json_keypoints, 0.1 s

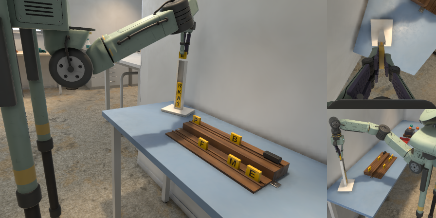R 726 302 1083, 0 0 -100, -79 -61 0, 9. Base. Camera 248 -659 1127, 36 88 -32, 93 -36 6
{"arm": {"points": [725.6, 302.3, 1202.5, 737.5, 311.4, 1082.6, 714.3, 293.5, 1082.5]}, "base": [0.0, 0.0, 0.000]}

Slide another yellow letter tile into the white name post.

{"arm": {"points": [727.0, 302.0, 1190.5, 735.2, 308.2, 1070.6, 719.3, 296.0, 1070.5]}, "base": [0.0, -0.1, 0.000]}
